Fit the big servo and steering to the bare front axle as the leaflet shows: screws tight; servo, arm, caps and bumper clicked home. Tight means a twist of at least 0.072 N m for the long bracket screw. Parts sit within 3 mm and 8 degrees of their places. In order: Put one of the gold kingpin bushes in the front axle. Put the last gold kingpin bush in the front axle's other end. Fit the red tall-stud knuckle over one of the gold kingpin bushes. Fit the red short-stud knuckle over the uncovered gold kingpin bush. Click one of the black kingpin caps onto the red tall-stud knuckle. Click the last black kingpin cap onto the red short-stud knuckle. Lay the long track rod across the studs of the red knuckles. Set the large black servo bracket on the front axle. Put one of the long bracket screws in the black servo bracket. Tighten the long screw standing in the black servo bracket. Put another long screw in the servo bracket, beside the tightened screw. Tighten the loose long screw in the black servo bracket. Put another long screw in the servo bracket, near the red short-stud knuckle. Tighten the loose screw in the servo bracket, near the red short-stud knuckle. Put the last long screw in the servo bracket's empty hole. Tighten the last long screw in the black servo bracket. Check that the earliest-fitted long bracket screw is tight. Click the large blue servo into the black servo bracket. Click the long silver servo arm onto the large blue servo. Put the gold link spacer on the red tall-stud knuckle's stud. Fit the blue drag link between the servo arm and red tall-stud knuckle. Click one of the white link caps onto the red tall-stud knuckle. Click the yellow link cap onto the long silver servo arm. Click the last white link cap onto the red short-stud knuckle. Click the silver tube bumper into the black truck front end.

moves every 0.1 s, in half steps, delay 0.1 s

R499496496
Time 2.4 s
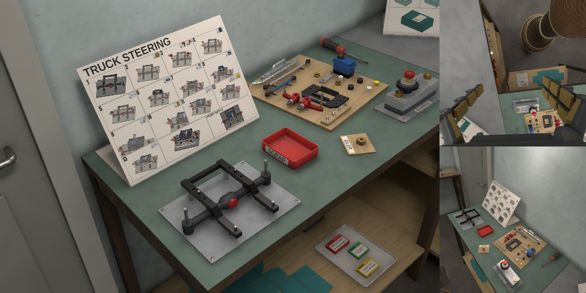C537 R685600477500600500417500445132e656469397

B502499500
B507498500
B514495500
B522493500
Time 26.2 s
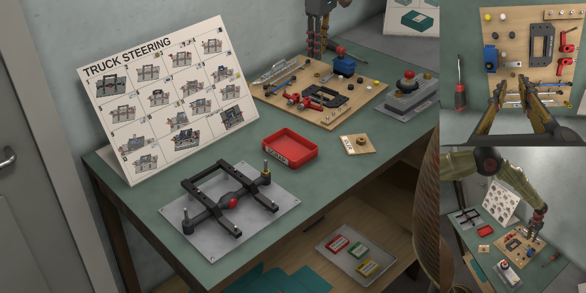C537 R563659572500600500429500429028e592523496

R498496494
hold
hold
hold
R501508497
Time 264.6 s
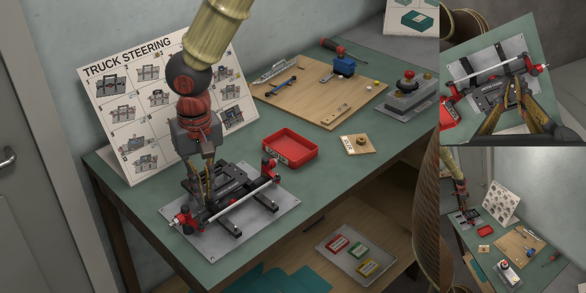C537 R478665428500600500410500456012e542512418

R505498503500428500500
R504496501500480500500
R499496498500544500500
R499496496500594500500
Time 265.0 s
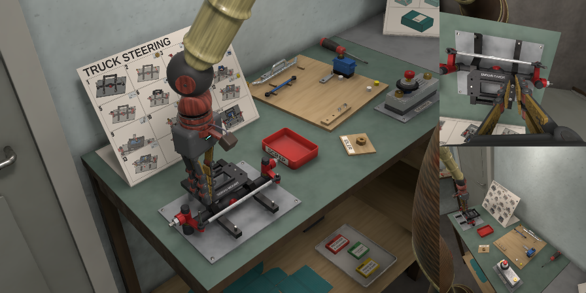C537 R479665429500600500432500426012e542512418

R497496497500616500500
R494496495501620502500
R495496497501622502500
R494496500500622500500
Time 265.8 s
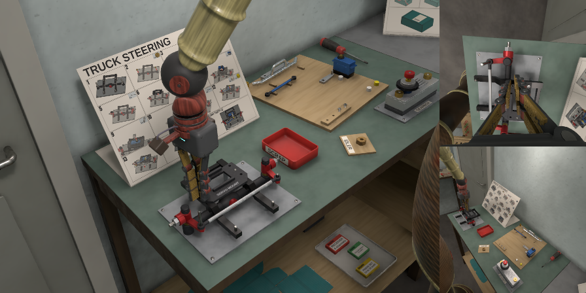C537 R476665429501600500447500585008e541513419

R499496503501572502500
R501496502501528502500
hold
hold
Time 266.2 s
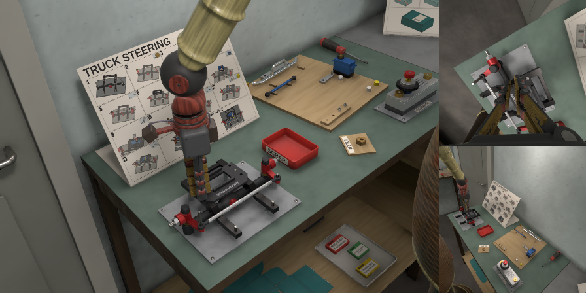C537 R476665430501600500477500597009e541514419

R502496499
hold
hold
hold
R505496496498450501500
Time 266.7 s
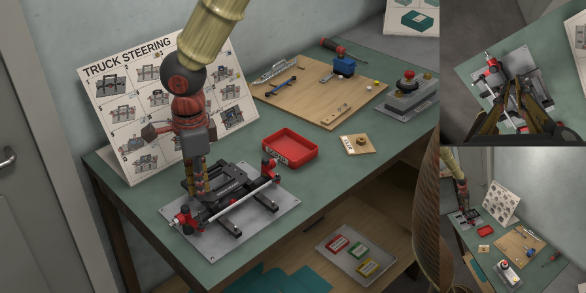C537 R476665430500600500477500597013e541513419

R506496494498400501500
R508494493500380500500
R508494493500380500500
R509496495500378500500
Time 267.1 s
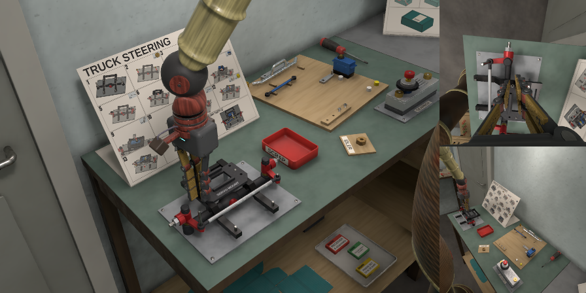C537 R476665429500600500421500561013e541513418

R510498497498378501500
R510498499498378501500
R511496501500378500500
R511496503500378500500
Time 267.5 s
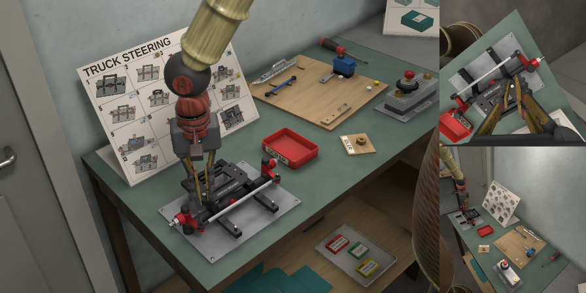C537 R478665428500600500403500477013e542512418

R509496501500388500495
R507496502500428500500
R503496501500480500500
R499496498500546500500
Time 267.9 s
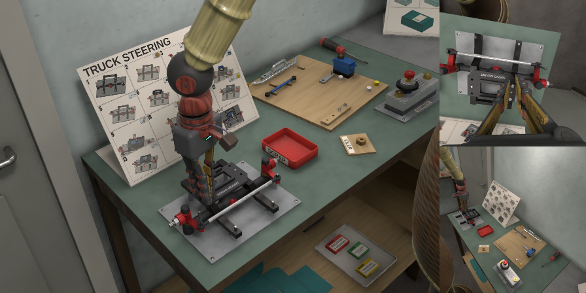C537 R479665429500600500436500423013e542512418

R497498497500594500500
R496496495501616502500
R495496497501620502500
R496496499501622502497
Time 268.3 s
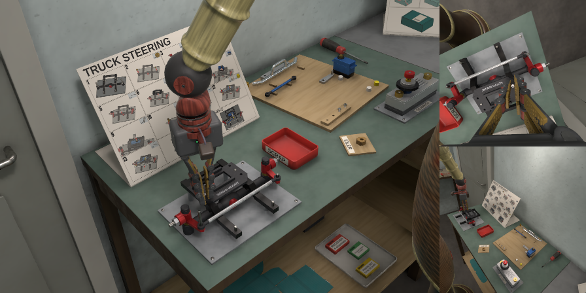C537 R478665428500600500402500479008e542512418

R494496500500622500500
R494496502500622500500
R497496503501622502500
R497496505501622502500
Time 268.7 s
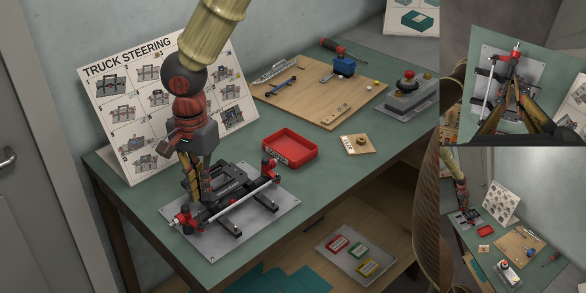C537 R476665429501600500422501563007e541513418

R499496504501612502505
R501496504503572501500
R503496501503522501500
R503496497500462500500
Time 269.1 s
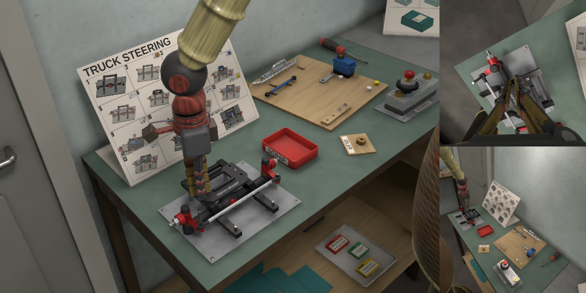C537 R476665430500600500476500597010e541513419

R505496494500418500500
R506496494500398500500
R509496495500394500500
R509498495498394501500
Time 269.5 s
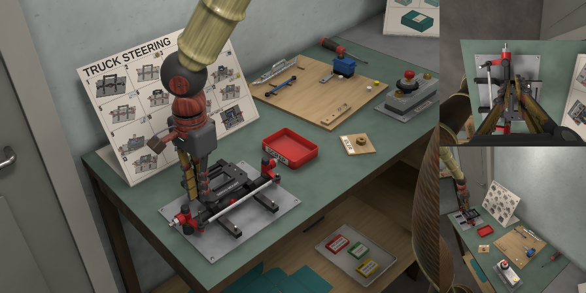C537 R476665429500600500427500568012e541513418

R510498497498394501500
R510498499500396500500
R510498499500396500500
R508498500500394500500
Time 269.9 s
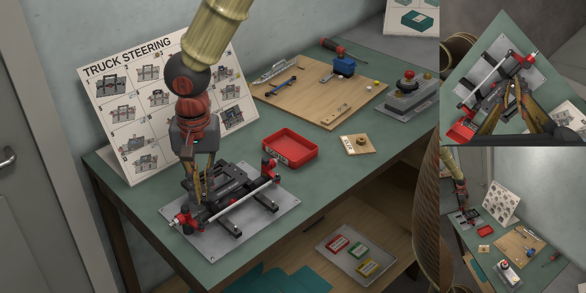C537 R477665428500600500400500498012e542513418

R508498500500394500500
R507498502498396501500
R508498504498402501495
R508496504500438500500
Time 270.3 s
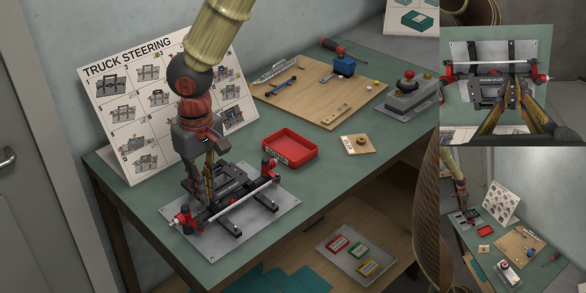C537 R478665428500600500429500430012e542512418

R504496501
hold
R501496497500506500500
R501496497500536500500
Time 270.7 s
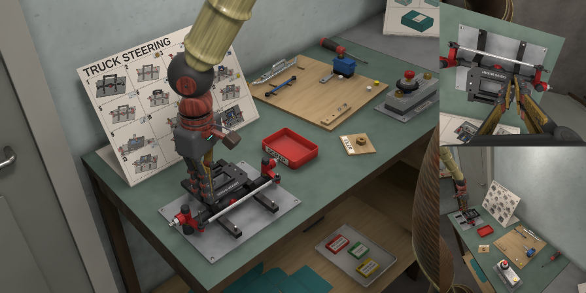C537 R479665429500600500442500419008e542512418

R499496496500570500500
R497496497501586502500
R497496497501584502504
R499496498501554502500
